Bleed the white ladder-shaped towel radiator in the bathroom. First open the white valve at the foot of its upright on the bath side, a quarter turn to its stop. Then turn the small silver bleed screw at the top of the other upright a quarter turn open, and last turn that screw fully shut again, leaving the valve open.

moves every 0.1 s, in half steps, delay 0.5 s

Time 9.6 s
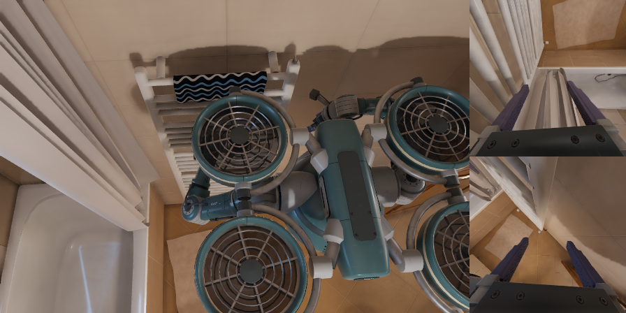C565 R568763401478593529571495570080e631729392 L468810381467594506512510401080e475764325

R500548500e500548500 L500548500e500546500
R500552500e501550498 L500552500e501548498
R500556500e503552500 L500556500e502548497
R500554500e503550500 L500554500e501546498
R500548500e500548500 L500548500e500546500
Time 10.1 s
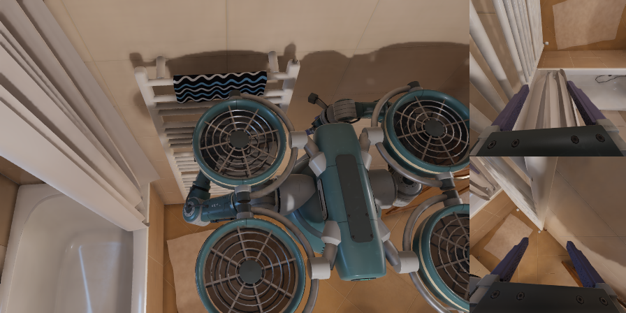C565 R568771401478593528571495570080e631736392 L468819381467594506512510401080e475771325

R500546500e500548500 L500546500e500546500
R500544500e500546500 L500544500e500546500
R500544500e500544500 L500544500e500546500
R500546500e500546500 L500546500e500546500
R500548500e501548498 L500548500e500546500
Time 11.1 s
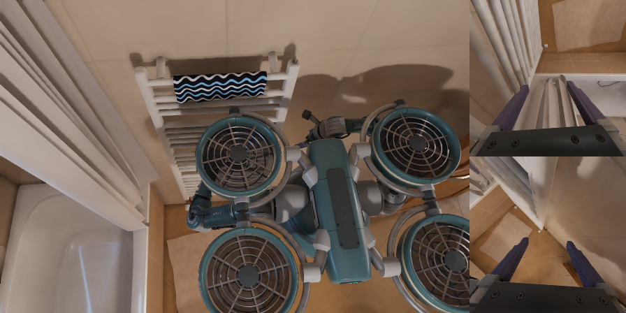C565 R568795401478593529571495570080e631760392 L468842381467594506512510401080e476794324

R500544500e500544500 L500544500e500546500
R500544500e500544500 L500544500e500546500
R500548500e501548498 L500548500e500546500
R500548500e501548498 L500548500e500546500
R500548500e500548500 L500548500e500546500
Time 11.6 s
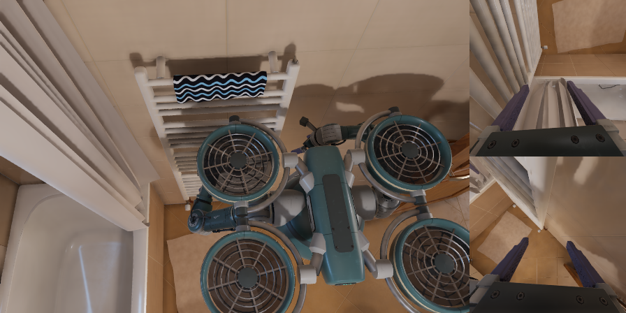C565 R568806401478593529571495570080e631771392 L468853381467594506512510401080e476805324

R500544500e500544500 L500544500e500546500
R500544500e500544500 L500544500e500546500
R500544500e500544500 L500544500e500546500
R500548500e500548500 L500546500e500546500
R500546500e500548500 L500546500e500546500
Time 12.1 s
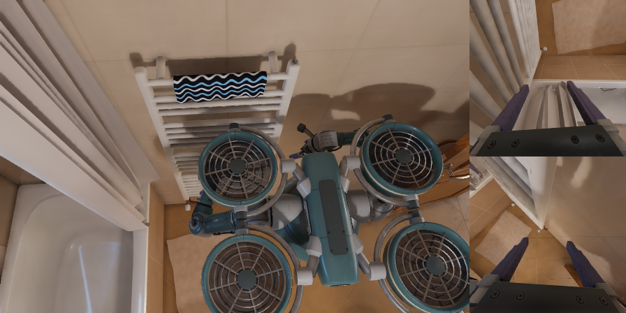C565 R568817401478593529571495570080e631782392 L468865381467594506512510401080e476816324

R500544500e500546500 L500546500e500546500
R500544500e500546500 L500546500e500546500
R500548500e503546500 L500548500e500546500
R500546500e500544500 L500544500e500544500
R500546500e500544500 L500544500e500544500
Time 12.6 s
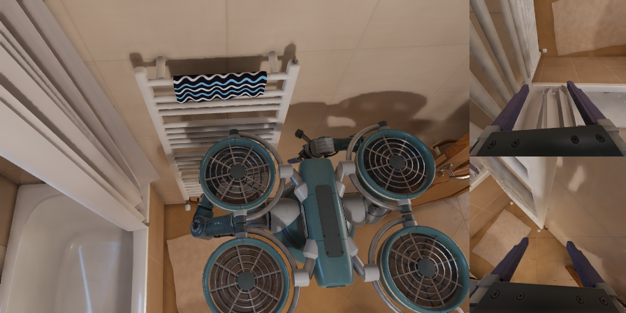C565 R568827401478593529571495570080e631793392 L468874381467594506512510401080e476827324

R500544500e500544500 L500544500e500544500
R500544500e500544500 L500544500e500544500
R500542500e500544500 L500544500e500544500
R500542500e500544500 L500544500e500544500
R500544500e500546500 L500544500e500546500
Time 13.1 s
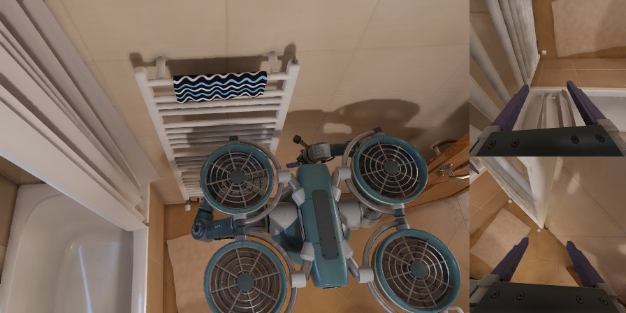C565 R568839401478593529571495570080e631804392 L468886381467594506512510401080e476838324

R500546500e500546500 L500546500e500546500
R500544500e500544500 L500544500e499546502
R500546500e500546500 L500546500e499546502
R500544500e500546500 L500542500e499546502
R500538500e500542500 L500538500e499544502
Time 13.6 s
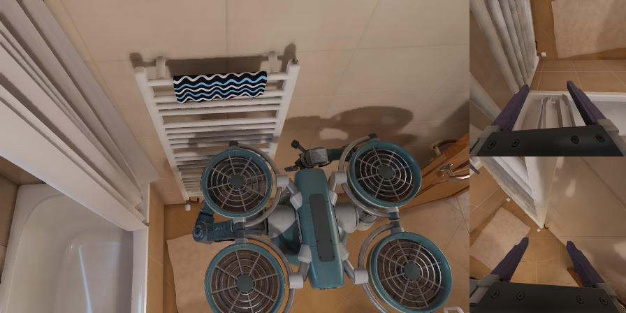C565 R568848401478593529571495570080e631815392 L468896381467594506512510401080e476849324

R500532500e499536502 L500532500e498540503
R500524500e500526500 L500524500e499530502
R500518500e500518500 L500516500e499518502
L500510500
hold
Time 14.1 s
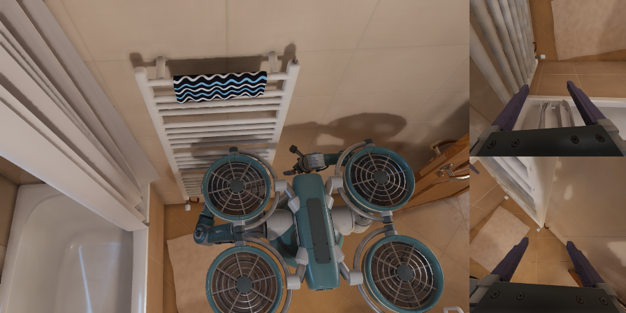C565 R568859401478593529571495570080e631825392 L468906381467594506512510401080e476860325

L500502500
hold
hold
R500502500
R500506500 L500504500
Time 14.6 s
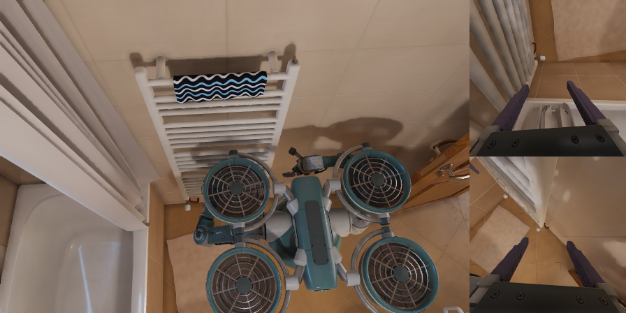C565 R568862401478593529571495570080e631829392 L468910381467594506512510401080e475864325

R500512500e500512500 L500512500e500512500
R500518500e500520500 L500520500e500520500
R500524500e500528500 L500526500e500528500
R500530500e500532500 L500530500e500532500
R500540500e500540500 L500538500e500540500
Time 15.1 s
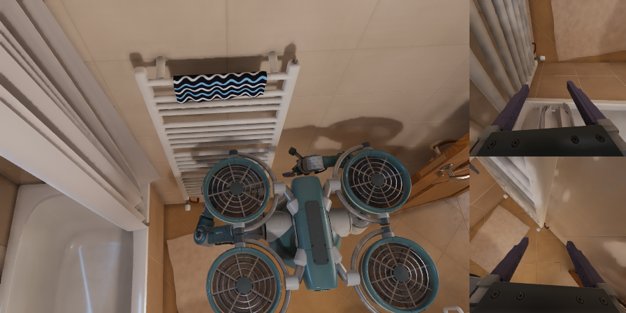C565 R568863401478593529571495570080e631829392 L468910381467594506512510401080e475864325

R500548500e500546500 L500546500e500546500
R500552500e501550498 L500552500e501548498
R500558500e503552500 L500558500e502548497
R500554500e503552500 L500556500e502548497
R500550500e501548498 L500550500e501548498
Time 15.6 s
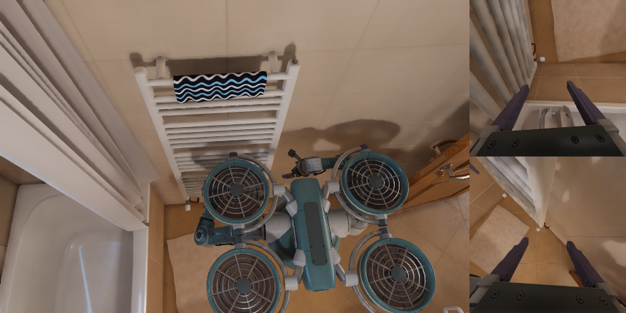C565 R568869401478593529571495570080e631836392 L468917381467594506512510401080e475871325

R500544500e500544500 L500544500e500546500
R500544500e500544500 L500542500e500544500
R500544500e500544500 L500544500e500544500
R500542500e500544500 L500544500e500544500
R500544500e500544500 L500546500e500544500
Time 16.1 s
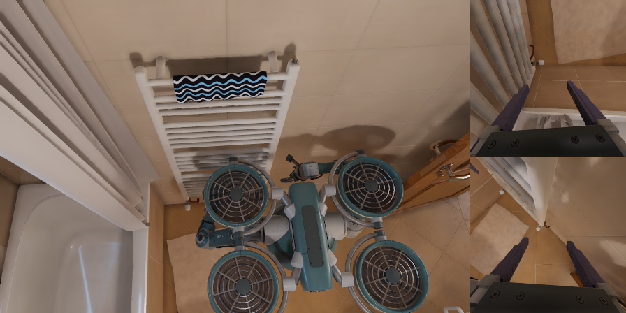C565 R568883401478593528571495570080e631848392 L468931381467594506512510401080e476883325

R500544500e500544500 L500544500e500544500
R500544500e500544500 L500544500e500544500
R500544500e500544500 L500542500e499544502
R500546500e500546500 L500546500e500546500
R500548500e500548500 L500546500e500546500
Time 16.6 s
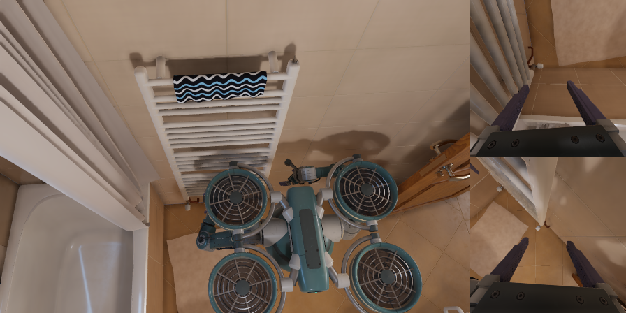C565 R568893401478593529571495570080e631859392 L468940381467594506512510401080e476893324

R500546500e500546500 L500546500e500546500
R500544500e500544500 L500544500e500546500
R500548500e500548500 L500548500e500548500
R500548500e500548500 L500548500e500548500
R500546500e500548500 L500546500e500546500
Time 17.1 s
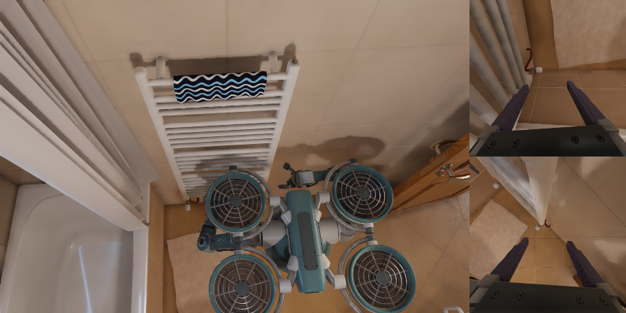C565 R568905401478593529571495570080e631870392 L468952381467594506512510401080e476904324

R500544500e500544500 L500544500e500544500
R500544500e500544500 L500544500e500544500
R500544500e500544500 L500546500e500546500
R500548500e501548498 L500548500e500546500
R500546500e500546500 L500546500e500546500
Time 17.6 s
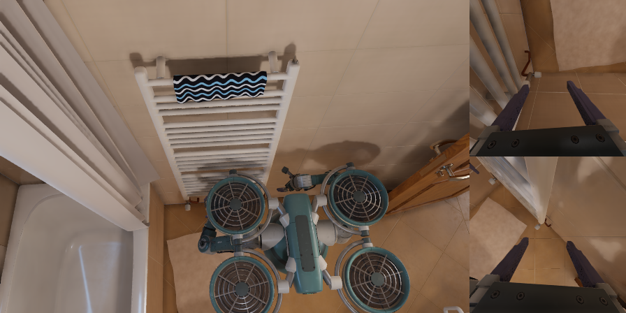C565 R568915401478593529571495570080e631881392 L468962381467594506512510401080e476916324

R500546500e500546500 L500544500e500546500
R500546500e500546500 L500546500e500546500
R500544500e500546500 L500546500e500546500
R500544500e500544500 L500546500e500546500
R500546500e500546500 L500546500e500546500
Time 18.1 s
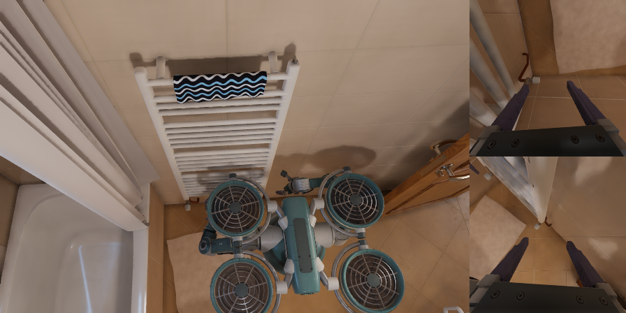C565 R568926401478593529571495570080e631892392 L468974381467594506512510401080e476926324

R500546500e500546500 L500546500e500546500
R500546500e500546500 L500544500e499546502
R500548500e501548498 L500548500e500548500
R500546500e500548500 L500546500e500546500
R500546500e500546500 L500546500e500546500
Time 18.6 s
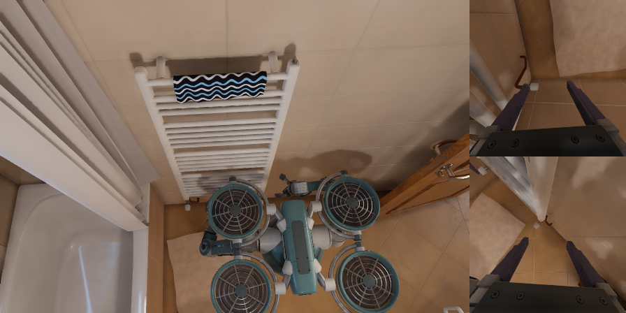C565 R568937401478593529571495570080e631903392 L468985381467594506512510401080e476938324

R500546500e500546500 L500546500e500546500
R500546500e500546500 L500546500e500546500
R500544500e500544500 L500544500e500544500
R500542500e500544500 L500542500e499544502
R500540500e500542500 L500540500e499544502
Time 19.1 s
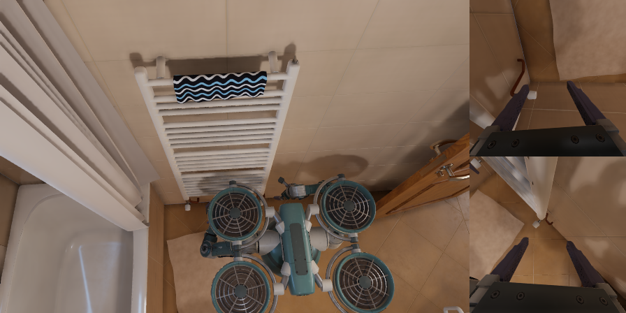C565 R568948401478593529571495570080e631914392 L468996381467594506512510401080e476949324

R500532500e499538502 L500532500e498542503
R500524500e499528502 L500524500e498532503
R500518500 L500518500e499520502
Le500508500
R500506500
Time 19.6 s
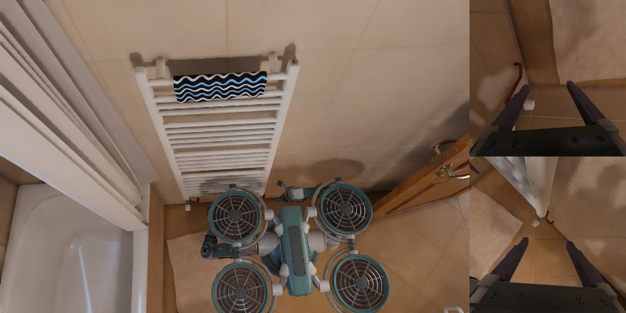C565 R568959401478593528571495570080e631925392 L468999381467594506512510401080e476960325

hold
hold
L500502500
hold
L499502502501500498500
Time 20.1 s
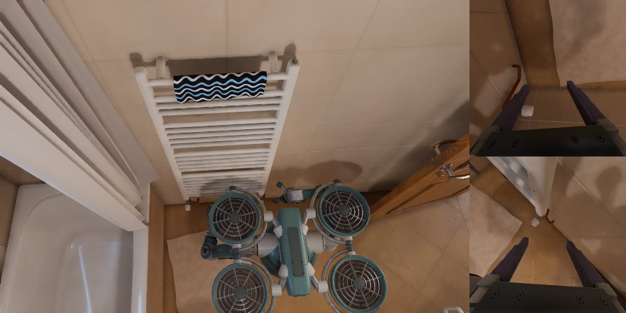C565 R568962401478593529571495570080e631929392 L468999381467594506512510401080e475964325

L495504503513502493500
L488508506527504485495
L482510506542508479500
L477510507550510478492
L473506509554510479500
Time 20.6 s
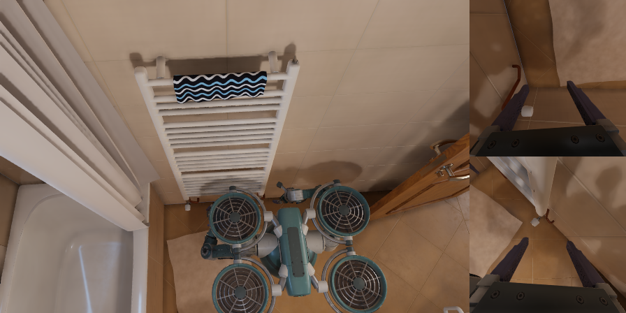C565 R568962401478593529571495570080e631929392 L468999382468594506512511401080e475964325

L471504511558510482490
L467504513560510488500
L466502511559510493497
L465500508557506499500
L467498507554502502500
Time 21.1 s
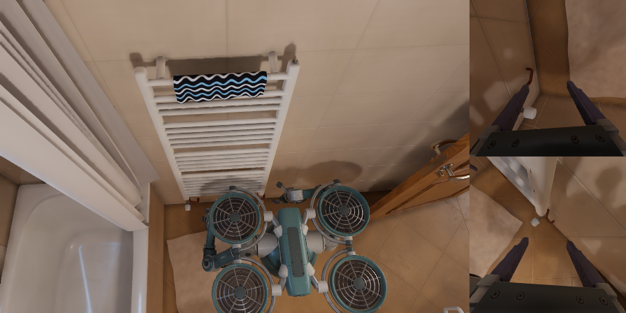C565 R568962401478593528571496570080e631929392 L464999383484591538510540409072e480965306

L468498505548498504500
L471498505543496506495
L472498506542492508500
L471498505541488509500
R500500500 L470498502542486508500
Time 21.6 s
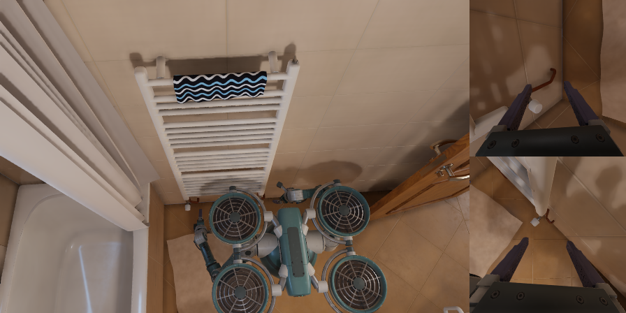C565 R568962401478593528571495570080e631929392 L455999385492561579508579440067e491967294

L469498501544484509495
L470498502542482508500
L473496502538482507500
L477496500532484505500
L480498500523488503500
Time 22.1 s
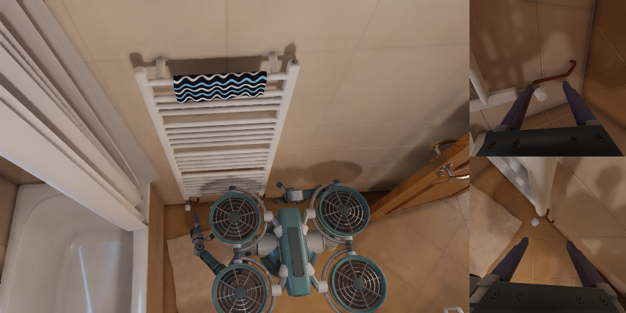C565 R568962401478593529571495570080e631929392 L448999386483533593507594468062e502976300

L485500506514492501500
L490500513
L495500513500500500500
hold
L499500504
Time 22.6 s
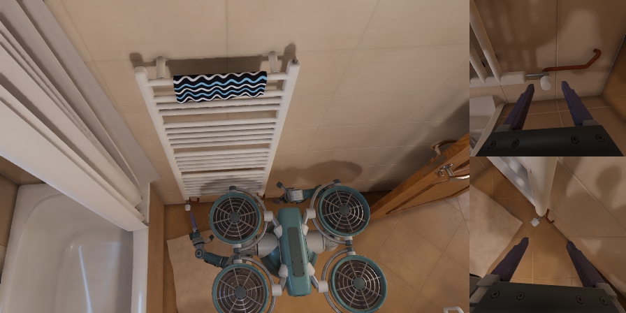C565 R568962401478593529571495570080e631929392 L442999386469502595505600499057e507983314

hold
hold
hold
L492500517
L484500536
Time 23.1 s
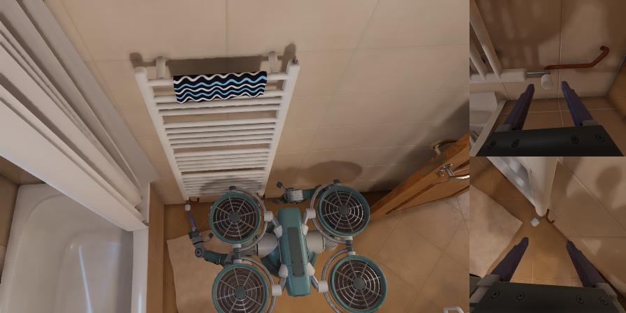C565 R568962401478593529571495570080e631929392 L441999388468501595505600500057e506983316

L479500552
L480500558500498500500
L482500552
L485500542
L492502524
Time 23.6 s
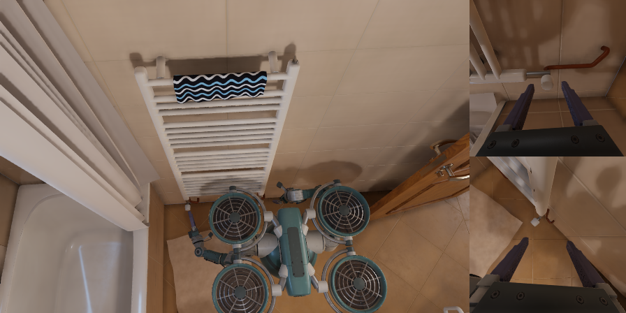C565 R568962401478593528571495570080e631929392 L440999391469501595505600500057e504983319

hold
hold
L501500498500500500460
L501500498500500500460
L500500500500500500460
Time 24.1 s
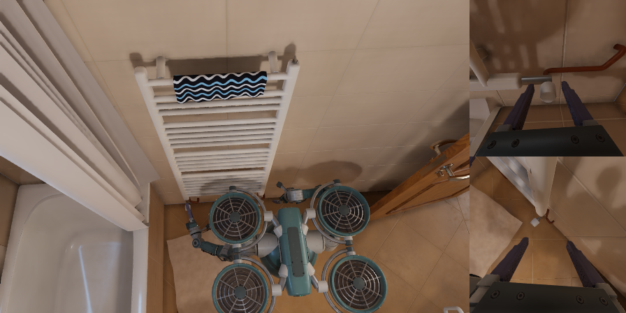C565 R568962401478593529571495570080e631929392 L436999402468501595505600501057e499981328

L500500500500500500460
L500500500500500500460
L500500500500500500466
hold
hold
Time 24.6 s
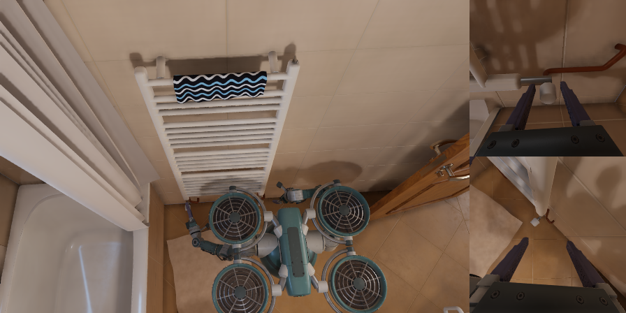C565 R568962401478593529571495570080e631929392 L436999402468501595505600500043e499981328

L500502500502500484500
L500502500503500467500
L500502500503500457500
L500502500503500454500
L500502500503500454500
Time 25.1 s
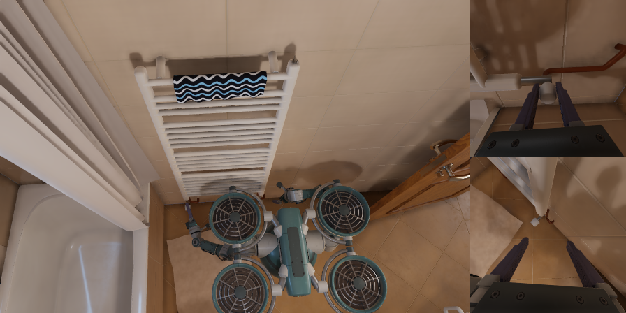C565 R568962401478593529571495570080e631929392 L436999402468501595505600500034e499981328

L500502500503500454500
L500502500503500454500
L500504500503500454500
L500504500503500454500
L500504500504500452500
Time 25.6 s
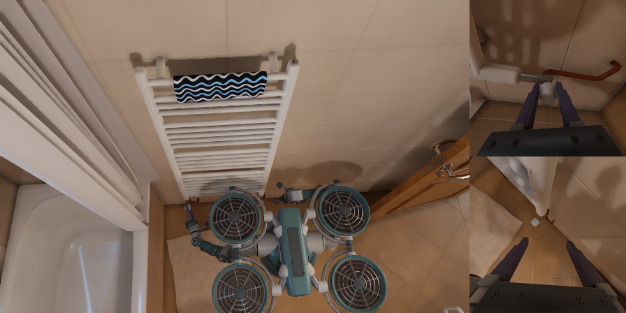C565 R568962401478593528571495570080e631929392 L436999402470509595538592503034e499981324

L500504500504500452500
L501504498504500452500e472486483
L501504498501500453500
L501504498501500453500
L501504498501500453500
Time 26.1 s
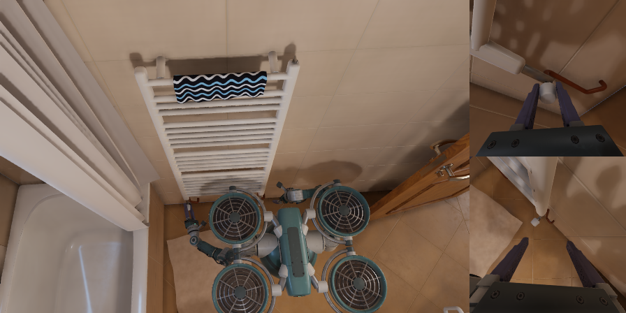C565 R568962401478593529571495570080e631929392 L436999402474516595566575506034e496980320

L503504500503502454500
L503504500503502454500
L503504500503502454500
L503504500501502453500
L503504500501502453500
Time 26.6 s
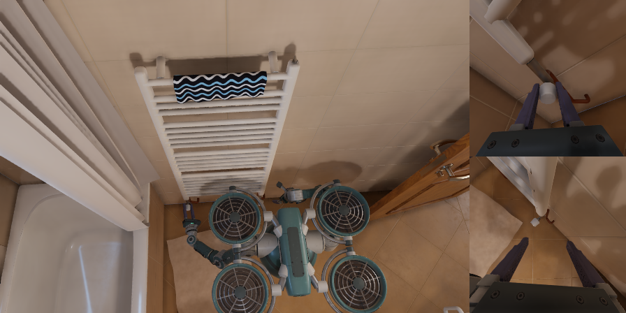C565 R568962401478593529571495570080e631929392 L436999402481522596590542508034e490976317

L503504500501502453500
L503504500502502456500
L503504500501502470500
hold
hold
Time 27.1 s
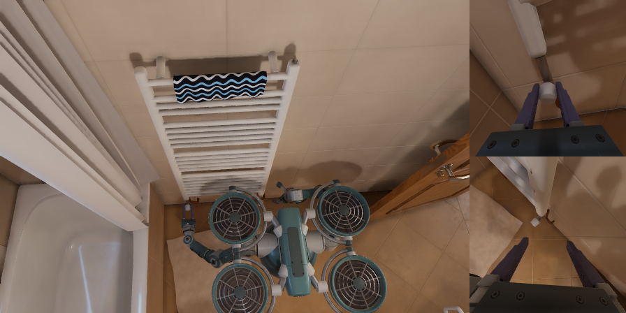C565 R568962401478593529571495570080e631929392 L436999402489524597599510509034e485973318

hold
L503502500500500497513
hold
hold
hold
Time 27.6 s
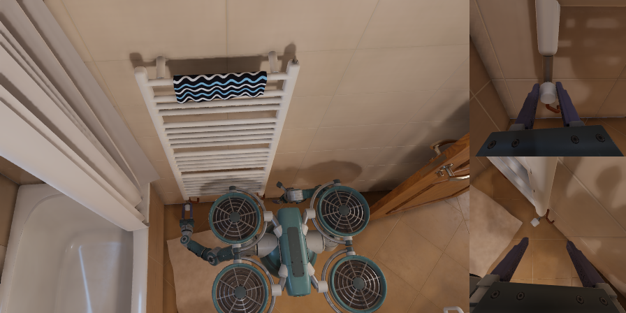C565 R568962401478593529571495570080e631929392 L436999402494524597599491509034e483972320

L503502500
hold
L500496484500502500508
L500488457
L502490436493504502500
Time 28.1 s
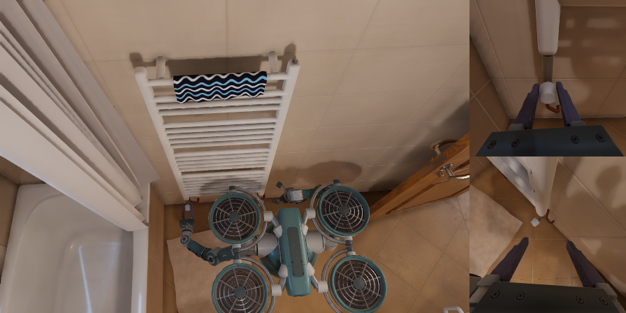C565 R568962401478593529571495570080e631929392 L436999402494524597599490509044e483972320

L504502427482508506500
L504516437469514514500
L500528454460518519500
L498532470456522524500
L497534478455522525500
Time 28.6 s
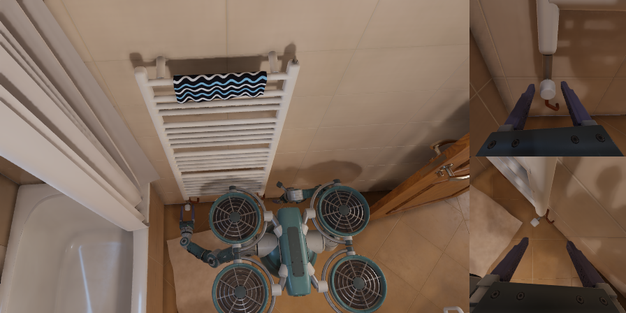C565 R568962401478593529571495570080e631929392 L437999396495525597599490508055e483971314

L498530480455522528500
L499528482454524530500
L498526486454524530500e456436511
L499522489457522530500e454430520
L497518490457522530500e458428528
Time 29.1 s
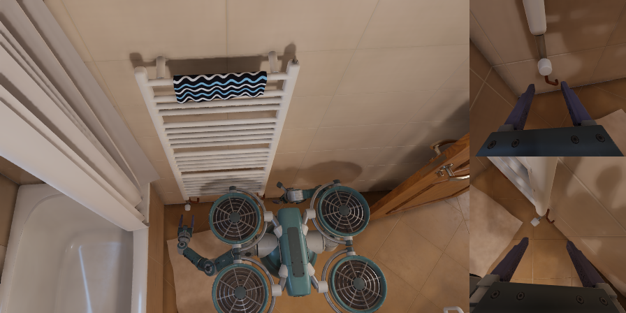C565 R568962401478593529571495570080e631929392 L437999384502557582599508492055e478962306

L499516489457520532500e462432539
L500514487457520532500e471442541
L501512486458518534500e480456538
L499510482460516535500e489478530
L496504482464514536500e494494523
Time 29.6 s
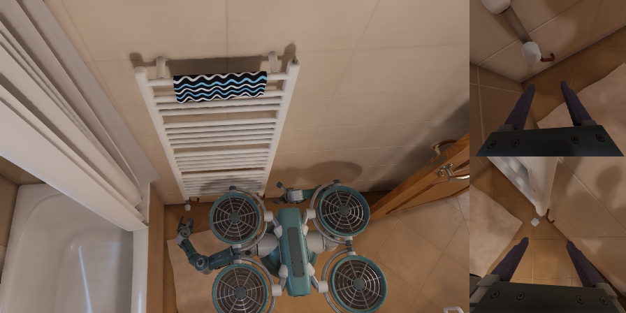C565 R568962401478593529571495570080e631929392 L436999381499582558592523469055e468947308

L496502482470512532500e499508514
L497500485478512528500e500510510
L499500489484508520500e500506510
L499500494491504511500e499500507
hold
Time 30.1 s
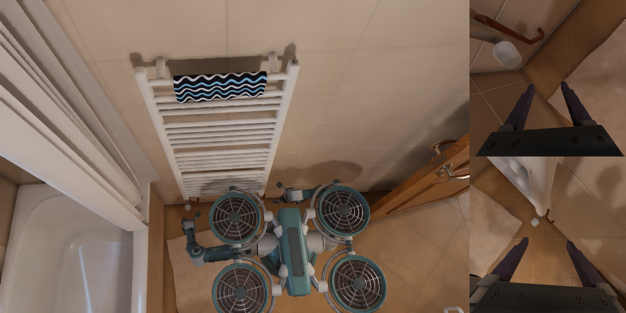C565 R568962401478593529571495570080e631929392 L436999377478594527576534445055e463938316

hold
hold
R500496500 L500498500
R500490500e500490500 L500490500e501492498
R500482500e500482500 L500482500e501484498
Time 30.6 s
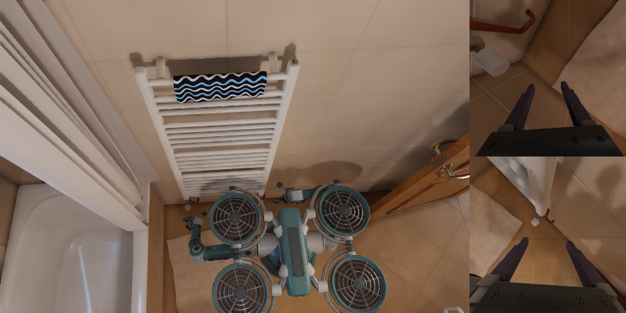C565 R568962401478593529571495570080e631929392 L436999375467593519569537438055e463939318

R500476500e503474500 L500474500e500474500
R500470500e503468500 L500468500e500468500
R500460500e500460500 L500460500e500458500
R500452500e500454500 L501454498e500452500
R500446500e500450500 L500448500e498448499
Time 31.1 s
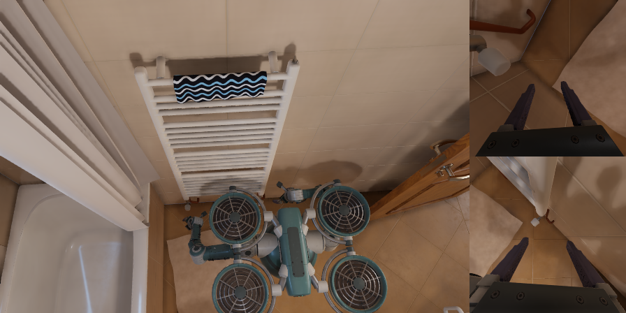C565 R568960401478593529571495570080e631928392 L436999375468593519569537438055e463938318

R500444500e499448502 L500442500e498448496
R499452502e500454500 L500452500e500456497
R500454500e500456500 L500454500e501456498
R500454500e500454500 L500454500e500452500
R500452500e500454500 L500452497e500452500
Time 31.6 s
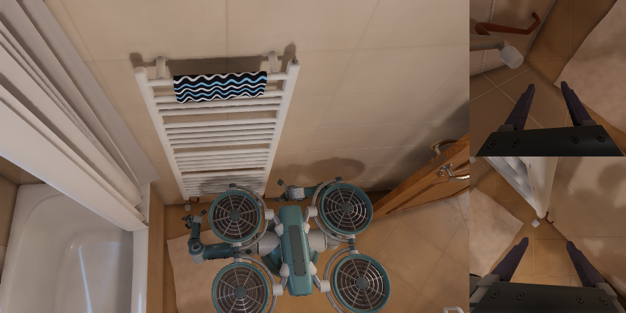C565 R568951401478593528571495570080e631918392 L436999375468593519569537438055e463928318

R500454500e500454500 L498454499e500452500
R500452500e500452500 L500452500e500452500
R500452500e500452500 L500452500e500452500
R500454500e500452500 L500454500e500454500
R500456500e500456500 L500456500e500456500
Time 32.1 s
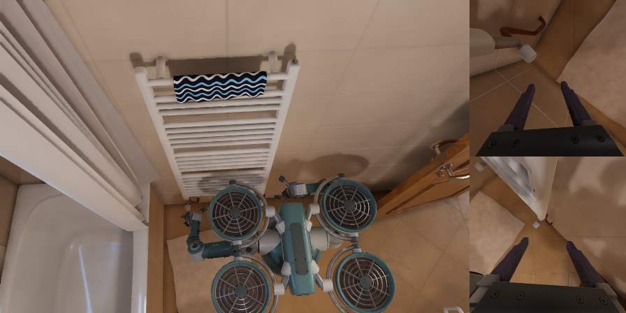C565 R568937401478593528571495570080e631906392 L436999375468593519569537438055e463916318

R500458500e501456498 L500456500e500456500
R500454500e500454500 L500454500e500452500
R500454500e500454500 L500454500e500452500
R500450500e500452500 L500450500e500450500
R500452500e500452500 L500452500e500452500
